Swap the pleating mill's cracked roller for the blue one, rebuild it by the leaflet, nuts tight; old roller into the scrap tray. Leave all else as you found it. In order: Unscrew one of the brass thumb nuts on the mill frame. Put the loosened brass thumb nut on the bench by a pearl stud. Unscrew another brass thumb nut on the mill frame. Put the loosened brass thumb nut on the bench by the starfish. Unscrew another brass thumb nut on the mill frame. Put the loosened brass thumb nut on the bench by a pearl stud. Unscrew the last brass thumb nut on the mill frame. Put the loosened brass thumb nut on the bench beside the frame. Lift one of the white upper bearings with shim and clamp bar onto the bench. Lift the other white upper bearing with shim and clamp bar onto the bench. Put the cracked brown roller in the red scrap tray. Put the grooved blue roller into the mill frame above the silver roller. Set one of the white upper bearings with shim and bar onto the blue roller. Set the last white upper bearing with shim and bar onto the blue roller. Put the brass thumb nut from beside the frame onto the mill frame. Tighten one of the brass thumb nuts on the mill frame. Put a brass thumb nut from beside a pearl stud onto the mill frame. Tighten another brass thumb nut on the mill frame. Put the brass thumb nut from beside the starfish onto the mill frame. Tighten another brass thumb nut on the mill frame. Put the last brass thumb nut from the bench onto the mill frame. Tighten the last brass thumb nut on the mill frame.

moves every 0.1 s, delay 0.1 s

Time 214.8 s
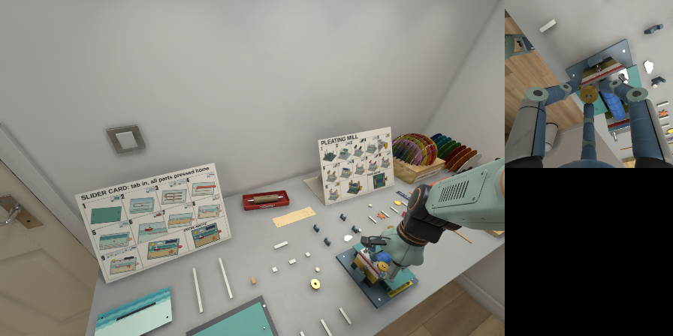C537 R592635316500600501546500589038t500473646i523513647m477513647e558514260

R500500500500448499500
R500500500499448499500
R500500500499448499500
R500500501500447500500
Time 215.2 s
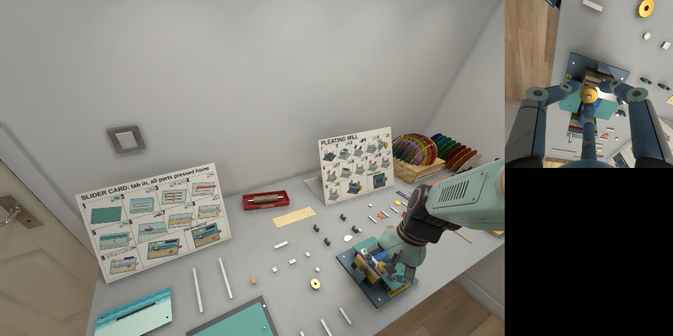C537 R592635316500600500470500595038t500473646i523513647m477513647e558514260

R500500500500448500500
R500500500500447500500
R500500500500447499500
R500500500500448499500
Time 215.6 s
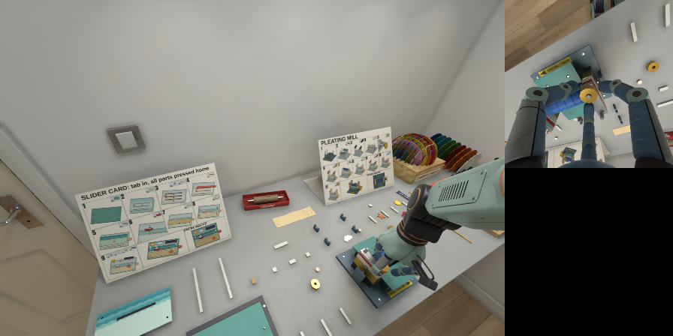C537 R592635316500600500411499545038t500473646i523513647m477513647e559515261

R500500500500448500500
R500500500500448500500
R500500500500448499500
R500500500500450499500
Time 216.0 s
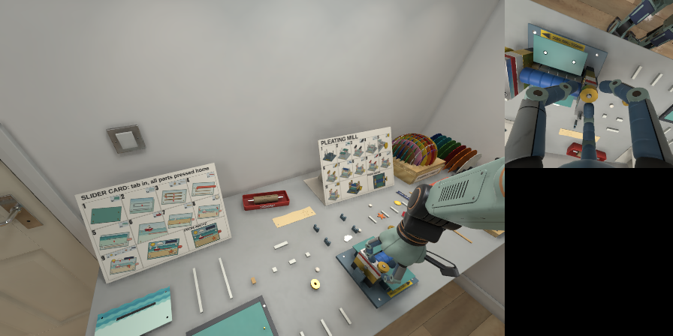C537 R592635316500600500408500460038t500473646i523513647m477513647e558515260

R500500500500469500500
R500500500500489500500
hold
hold
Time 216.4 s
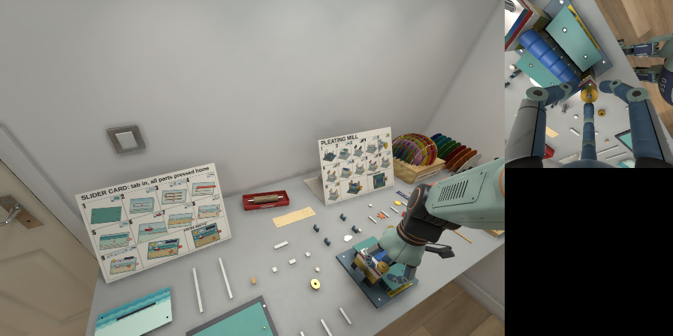C537 R592635316500600500430500429038t500473646i523513647m477513647e558515261

Rt500511500i491495500m510495500
Rt500503499i495497498m505497498
R500500500500501500500t500503500i496498500m504498500
R500500500500502500500t500505500m504497500
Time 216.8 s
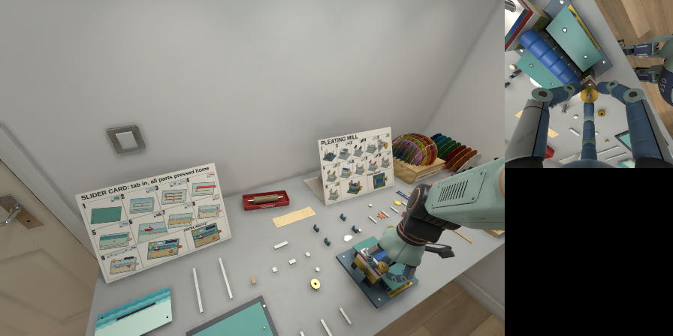C537 R592635316500600500429500429026t500479646i519511647m482511647e558515261

R500500500500505500500t500504501i501500501m503498501
R500500500500510500500t500505500m504498500
R500500500500519500500t500504497i492495496m507496496
R500501500500529500500t500510495i485491493m513491492
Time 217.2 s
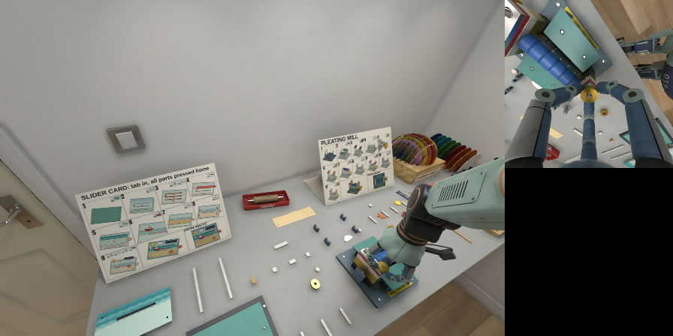C537 R592635316500600500424500435025t500481647i519511647m484510647e558514260

R500501500500540501500t500510495i485492493
R500500500500550501500t500511495m512490492
R501499500500554500500t500512494i484492492m513489491
R500499500500554500500t500514493i483491491m515488490
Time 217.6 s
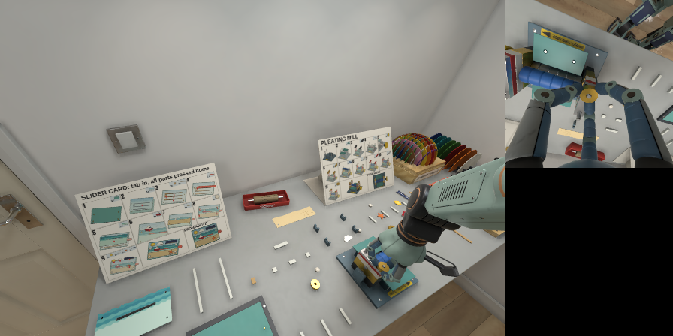C537 R592636316500600500401500487021t500481646i517509646m485510646e559515261

R500500500500555500500i482490490m516487489
R500499499500554501500
R500499499500553501500m516487490
R500499500500555500500
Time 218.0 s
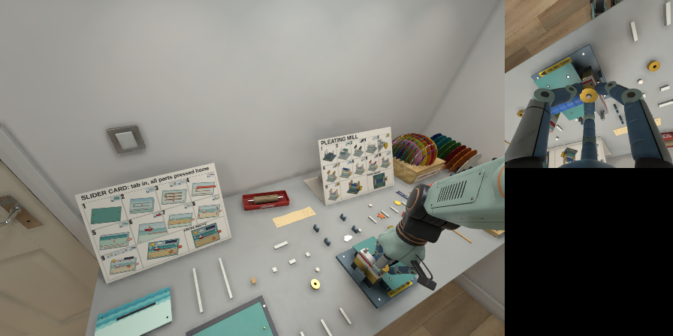C537 R592636316500600500422500563021t500481646i517510646m485509646e558515261

R500499500500555500500
R500499500501555500500
R500499500501554501500
R499499500500553501500
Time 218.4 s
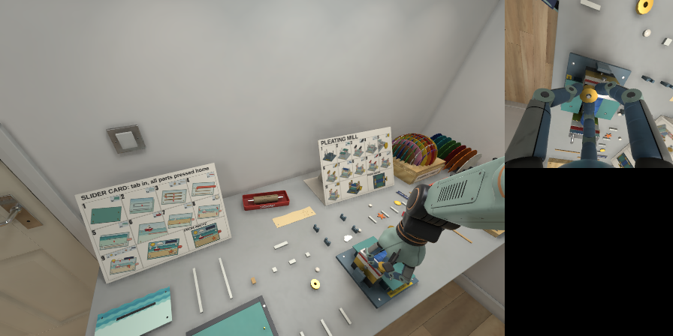C537 R593636316500600500494500600021t500481646i517510646m485509646e558515261

R499499500500554501500t500515493i484490491
R499499500500555500500
R499499500500554500500
R499499500500555500500m516486489
